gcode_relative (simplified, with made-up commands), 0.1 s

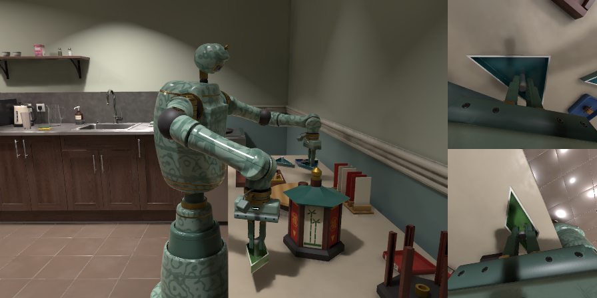R 419 -624 94, 0 0 -100, -100 0 0, 15. L 538 365 88, 0 1 -100, -49 87 1, 15. Base. Camera 554 -1399 509, -27 94 -20, 96 27 -1

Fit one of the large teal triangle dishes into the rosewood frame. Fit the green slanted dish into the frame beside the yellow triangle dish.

T1 G91 G1 X-4.3 Y15.5 Z17.4 A-0.1 B-0.1 C-0.4 S0.0
T2 G91 G1 X-4.0 Y-4.5 Z9.9 A-0.1 B0.3 C-4.2 S0.0
